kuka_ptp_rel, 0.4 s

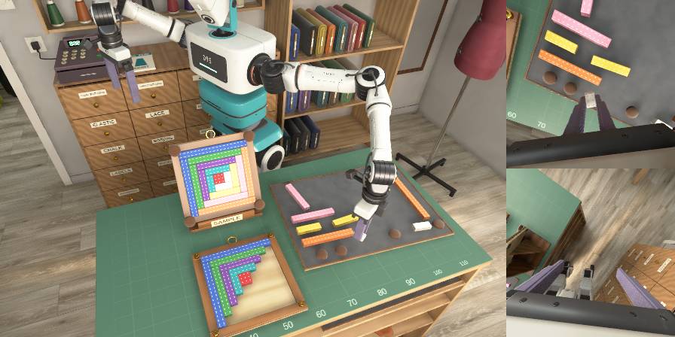R joints 125 30 -99 94 -59 97 -116, 424 -117 344, 0 0 -100, 0 -100 0, 128. L joints 69 117 -96 81 -76 68 56, 142 715 72, 0 0 -100, -100 -8 0, 23. Torso joints 394. Base. Camera 835 945 939, -51 -53 -68, -72 70 0

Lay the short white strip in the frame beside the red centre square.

R: PTP_REL {A1 0.06, A2 0.00, A3 0.02, A4 -0.07, A5 0.05, A6 0.07, A7 -0.04}
L: PTP_REL {A1 -1.69, A2 -7.64, A3 7.69, A4 3.98, A5 -4.82, A6 3.76, A7 5.96}
L: GRIP(0.4)
